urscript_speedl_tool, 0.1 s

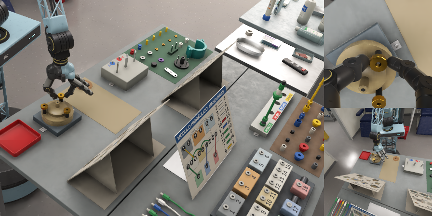R -249 1135 1255, 1 100 0, 93 0 38, 27, tips 0 -26 176, 30 123 158, 0 25 179, -30 125 156. Base. Camera 1239, 12 67 74, 98 -18 0

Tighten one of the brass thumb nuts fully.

speedl(in_tool([0.000, 0.000, 0.000, 0.00, -0.01, 1.00]), a=5)
rq_move(244)
set_thumb([0.000, 0.082, -0.036])
set_index([0.000, -0.022, 0.017])
set_middle([0.000, -0.164, -0.066])
set_ring([0.000, -0.036, 0.031])
set_base([0.000, 0.000, 0.00])
